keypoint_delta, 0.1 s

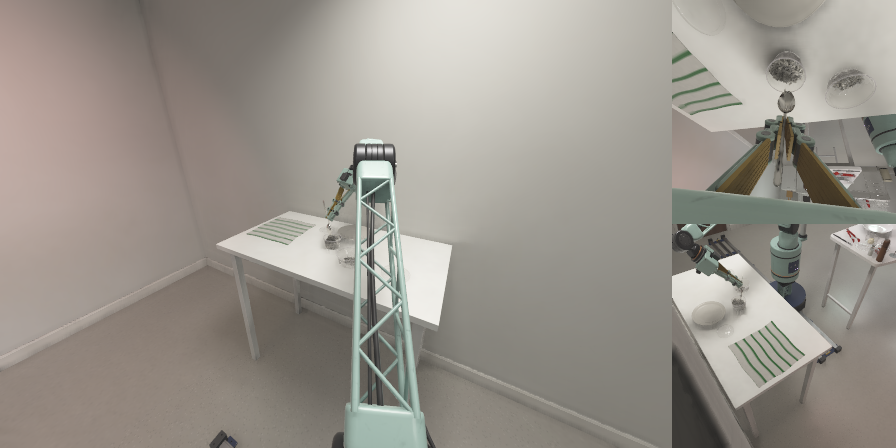R -26 385 1009, -52 77 -38, 59 0 -80, 6. Base. Camera 1474, 0 39 92, 100 0 0

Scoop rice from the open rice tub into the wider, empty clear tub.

R499500501505500494498500503 B500500500
